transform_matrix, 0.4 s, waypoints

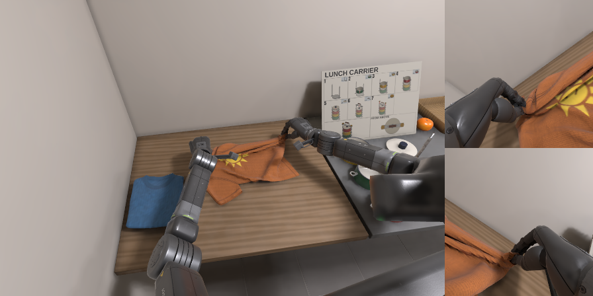R 727 -267 57, 54 17 -82, 84 0 55, 0, tips 15 39 125, 25 51 126, 7 52 126, -10 43 56, -22 42 51. L 731 77 52, 40 -6 -91, -90 14 -41, 0, tips 13 -41 125, 25 -49 125, 6 -52 125, -10 -43 56, -22 -41 51. Base. Camera 25 193 764, 70 -18 -69, -29 -96 -4
right matrix: -0.091 0.837 0.540 0.727 0.986 -0.003 0.169 -0.267 0.143 0.548 -0.824 0.057; gripper: 0.000; thumb: 0.015 0.039 0.125; index: 0.025 0.051 0.126; middle: 0.007 0.052 0.126; ring: -0.010 0.043 0.056; little: -0.022 0.042 0.051
left matrix: -0.148 -0.903 0.403 0.731 -0.989 0.136 -0.058 0.077 -0.002 -0.407 -0.913 0.052; gripper: 0.000; thumb: 0.013 -0.041 0.125; index: 0.025 -0.049 0.125; middle: 0.006 -0.052 0.125; ring: -0.010 -0.043 0.056; little: -0.022 -0.041 0.051
base: 0.000 0.000 0.000

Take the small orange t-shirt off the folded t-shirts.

right matrix: -0.090 0.840 0.535 0.727 0.984 -0.007 0.176 -0.269 0.151 0.542 -0.827 0.057; gripper: 0.028; thumb: 0.015 0.024 0.124; index: 0.024 0.071 0.126; middle: 0.006 0.071 0.125; ring: -0.010 0.041 0.063; little: -0.022 0.040 0.057
left matrix: -0.148 -0.903 0.403 0.731 -0.989 0.136 -0.058 0.079 -0.003 -0.407 -0.913 0.053; gripper: 0.027; thumb: 0.015 -0.023 0.124; index: 0.024 -0.069 0.127; middle: 0.006 -0.070 0.125; ring: -0.010 -0.040 0.065; little: -0.022 -0.040 0.056
